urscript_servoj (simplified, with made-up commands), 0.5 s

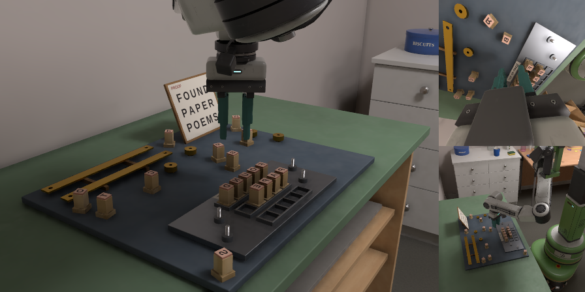R joints -65 70 105 117 -66 -87 9, 671 14 111, 0 1 -100, -90 -44 0, 28. Torso joints 504. Base. Camera 335 718 385, 43 -83 -36, -89 -46 0
servoj([-1.1367, 1.2286, 1.8271, 2.0415, -1.1474, -1.5146, 0.1488])
rq_move(179)
set_torso([0.504])
set_base([0.000, 0.000, 0.0000])

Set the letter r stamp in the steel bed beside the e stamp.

servoj([-0.8780, 1.0727, 1.6930, 1.7685, -1.0584, -1.5574, -0.3380])
set_base([0.000, 0.000, 0.0001])
